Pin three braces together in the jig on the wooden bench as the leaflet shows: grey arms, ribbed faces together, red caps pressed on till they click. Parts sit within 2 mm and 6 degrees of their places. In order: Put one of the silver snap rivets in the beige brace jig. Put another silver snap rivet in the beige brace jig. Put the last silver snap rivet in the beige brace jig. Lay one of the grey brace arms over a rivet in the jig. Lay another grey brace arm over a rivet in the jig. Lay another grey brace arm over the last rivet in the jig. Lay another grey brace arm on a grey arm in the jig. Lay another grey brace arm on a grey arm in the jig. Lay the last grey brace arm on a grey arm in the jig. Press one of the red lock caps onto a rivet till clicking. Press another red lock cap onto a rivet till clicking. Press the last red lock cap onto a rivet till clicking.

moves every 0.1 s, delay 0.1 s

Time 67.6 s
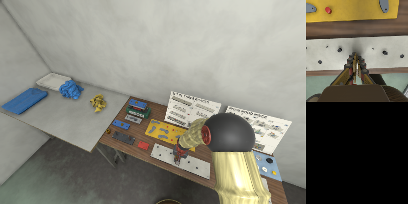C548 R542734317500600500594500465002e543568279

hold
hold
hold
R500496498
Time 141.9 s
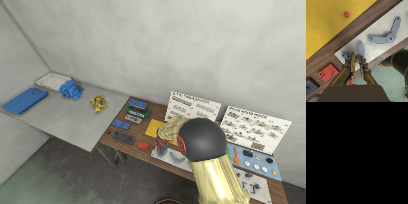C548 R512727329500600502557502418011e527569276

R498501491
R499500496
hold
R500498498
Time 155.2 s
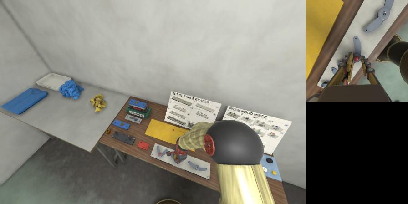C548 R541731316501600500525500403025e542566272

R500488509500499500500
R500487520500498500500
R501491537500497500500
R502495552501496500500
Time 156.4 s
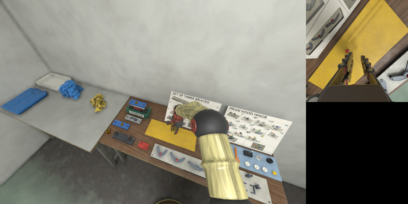C548 R543728374500600499539499408025e544585295

R500510517
R500507505
hold
R500499498
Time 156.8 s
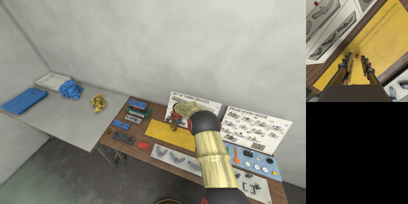C548 R543732381500600500541500409025e544593300

hold
hold
R500501499
R501504498
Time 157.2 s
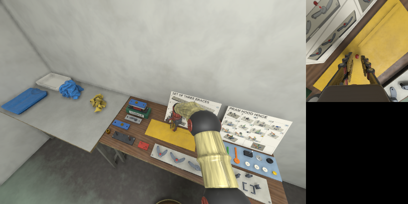C548 R543732381500600501541501409025e544593301

R501508498
R500509498500500500475
R500506498
R500501499
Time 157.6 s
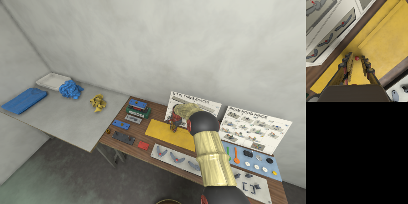C548 R543736380500600500541500409025e544596302

hold
R500498498
hold
hold
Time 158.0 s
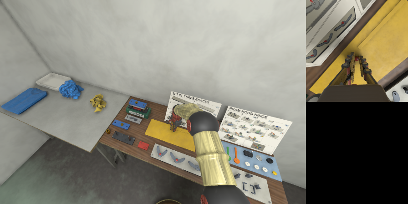C548 R543737381500600501541500409012e544596302

hold
hold
R500496499
R501493498
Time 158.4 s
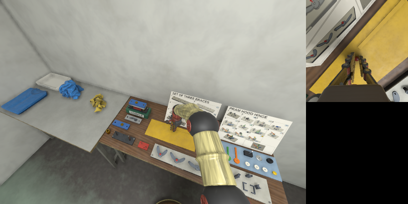C548 R543737381500600501541500409011e544596302

R503487493500501500500
R506482486500502500500
R510479474500504500500
R515479464500507500500
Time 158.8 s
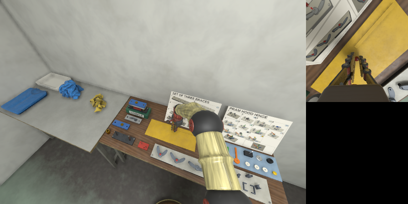C548 R545732377500600501539501408011e545592299

R520484454500509500500
R524489447500510500500
R525494443499511500500
R525497443499511500500
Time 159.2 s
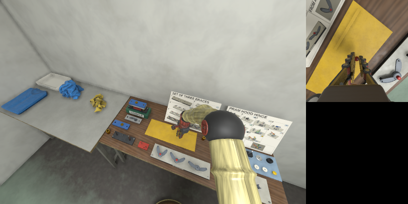C548 R554726357500600502526502404011e549578289

R524499442499511500500
R524499442499511500500
R525498442499511500500
R525498443499511500500
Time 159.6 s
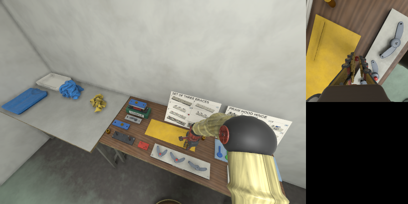C548 R564726333500600502510502401011e555569277

R524499445499510500500
R522501449499510499500
R518502458499508499500
R513502468499506500500
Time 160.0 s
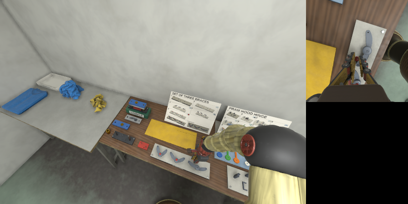C548 R574727311500600502495502400011e561564267

R508502481499503500500
R504501490499502499500
hold
R500499498500500500500
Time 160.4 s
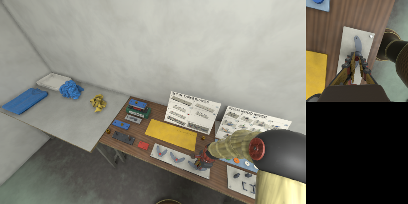C548 R577728304500600501490501401011e563563264

hold
hold
R501499499
R501500499500500499500
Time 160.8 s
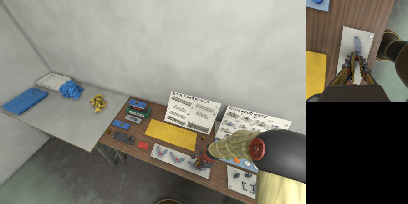C548 R577728304500600501490501400011e564563264

R501501499
R500501499
R500502498
R500503498
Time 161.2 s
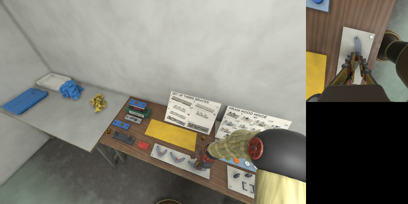C548 R577729304501600501490501400011e564563265

R500504498
R500504499
R500505498
R500507498
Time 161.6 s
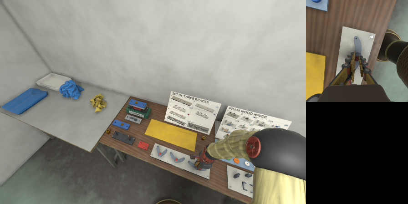C548 R577731304501600501490501400011e564565266

R500508497
R500509497
hold
hold
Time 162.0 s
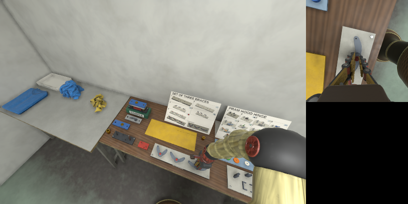C547 R577731305501600501490501401011e565565267

R500505498
R500502498
R500499498
R500496498
R500495498
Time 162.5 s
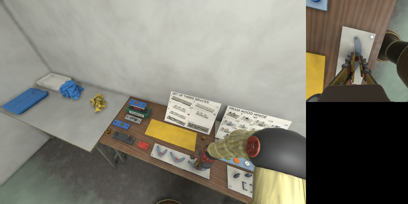C548 R577731304501600500490500400011e564565266

R500495498
hold
hold
hold
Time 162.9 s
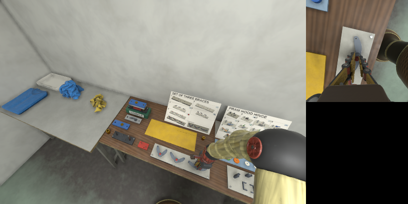C548 R577730304501600501490501400011e564564265

hold
R500500499
R500501498
R500502498
hold
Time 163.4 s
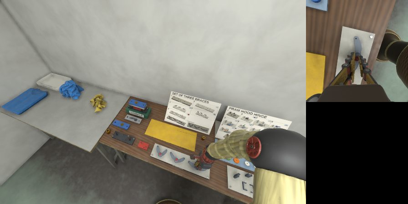C548 R577731304501600501490501400011e564564266

R500500499500500500514
hold
hold
hold
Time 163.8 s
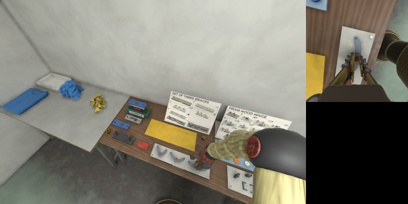C548 R577731304501600500490501400014e564565266

hold
hold
R501498499
R501495499
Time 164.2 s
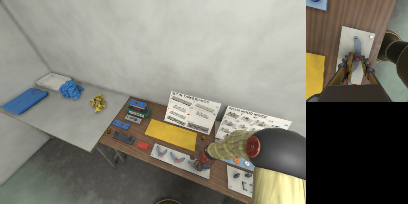C548 R577731304501600500490501400025e564565266

R500490499501500500540
R500483498500500500540
R500477498500500500540
R500472500500500500540
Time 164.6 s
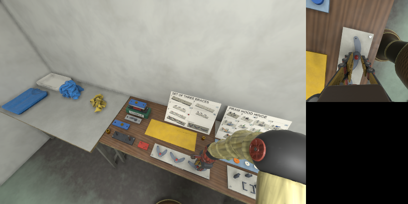C548 R577726304501600501490501400025e563562263

R500470499500500500540
R501469499500500500540
R501467499500500500535
R500464499
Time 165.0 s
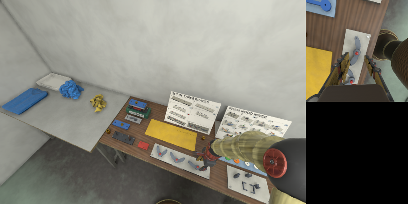C548 R577714304501600501490501401053e560555255

R500464499
R500476499
hold
hold
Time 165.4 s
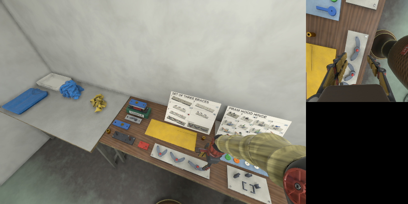C548 R577702304501600501490502401067e557548246

hold
hold
hold
hold
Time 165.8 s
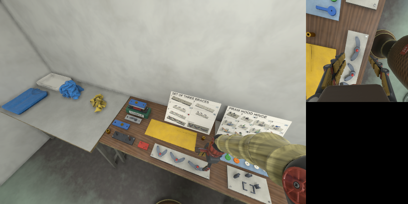C548 R577703304501600501490501400075e557548246

hold
hold
hold
hold
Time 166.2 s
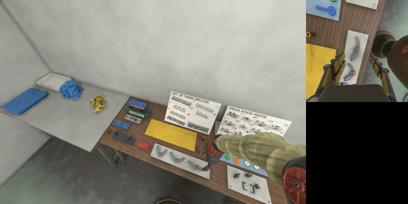C548 R577703304501600501490501400075e557548246

hold
hold
hold
hold
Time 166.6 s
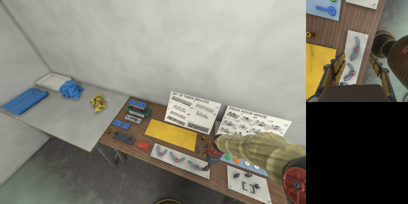C548 R577703304501600501490501400075e557548246

done
